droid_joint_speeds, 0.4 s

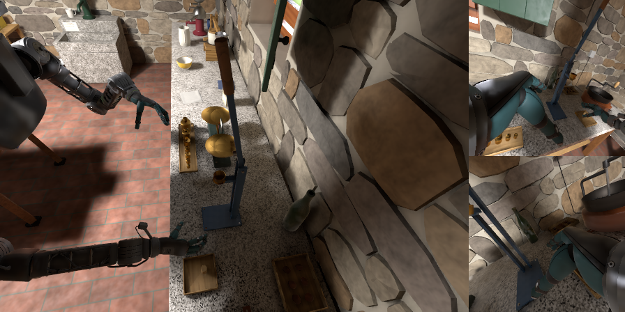R joints 8 52 -18 81 79 -10 42, 633 -435 142, 57 65 -50, 77 -64 6, 96, tips 15 -9 124, 21 102 125, 4 103 125, -13 103 122. L joints 22 13 -30 124 28 -68 59, 501 -46 357, 7 -78 -62, -99 2 -14, 96, tips 15 12 123, 21 -106 124, 4 -106 125, -13 -107 122. Torso joints 729. Base. Camera 667 -764 962, 18 63 -75, 98 -18 8

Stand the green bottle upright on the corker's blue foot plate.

[0.21, -0.30, -0.04, -0.26, 0.12, 0.15, 0.02, 0.00, 0.000, 0.000, 0.000, 0.000, 0.000, 0.000, 0.000, 0.000, 0.000, 0.000, 0.000, 0.000, 0.01, 0.02, -0.01, 0.01, 0.01, 0.03, 0.03, 0.00, 0.000, 0.000, 0.000, 0.000, 0.000, 0.000, 0.000, 0.000, 0.000, 0.000, 0.000, 0.000, 0.000, 0.000, 0.000, 0.000]
